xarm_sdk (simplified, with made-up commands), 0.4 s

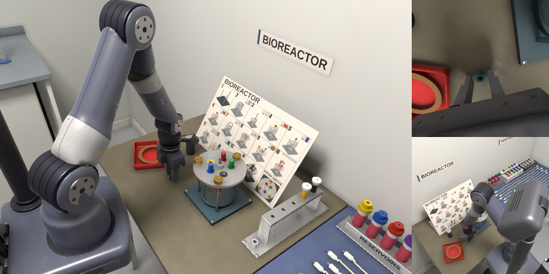R 363 185 22, -1 0 -100, 17 -99 0, 31. Base. Camera 132 -557 772, 35 72 -60, 91 -42 2
arm.set_servo_cartesian([362.6, 184.6, 22.1, 180.0, 0.7, 9.6])
arm.set_gripper_position(238)
base.move(0.0, 0.0, 0.0)

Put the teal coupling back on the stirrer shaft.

arm.set_servo_cartesian([362.9, 184.7, 14.7, 180.0, 0.5, 9.6])
